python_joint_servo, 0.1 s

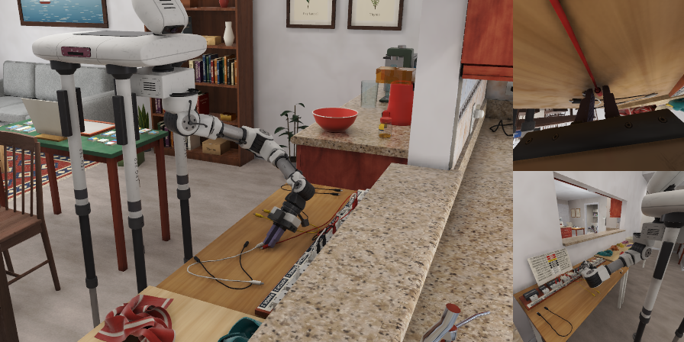R joints -64 69 107 101 -112 -69 -95, 628 -71 737, -29 -64 -71, 91 -42 0, 17. Torso joints 637. Base. Camera 1321 -1523 1564, -43 84 -33, 89 45 -1
arm.servo_j([-1.121, 1.212, 1.870, 1.770, -1.952, -1.205, -1.653])
arm.gripper.move(0.017)
torso.move(0.637)
base.move(0.000, 0.000, 0.000)

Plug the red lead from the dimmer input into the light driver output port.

arm.servo_j([-1.119, 1.211, 1.872, 1.780, -1.946, -1.199, -1.663])
